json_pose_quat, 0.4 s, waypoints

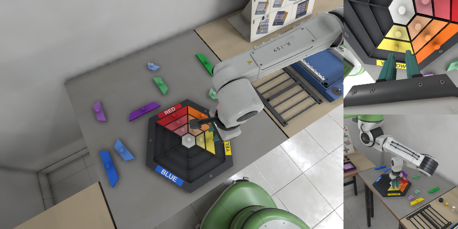R 503 -74 61, 0 0 -100, 91 -41 0, 25. Base. Head -45 66. Camera 484 153 607, 29 -29 -91, -71 -71 0
{"arm": {"position": [0.503, -0.074, 0.061], "rotation": [0.001, 0.841, 0.542, 0.001], "gripper": 0.025}, "base": [0.000, 0.000, 0.000], "head": [-0.785, 1.151]}

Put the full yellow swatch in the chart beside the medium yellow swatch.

{"arm": {"position": [0.516, -0.235, 0.066], "rotation": [0.001, 0.821, 0.571, 0.000], "gripper": 0.038}}
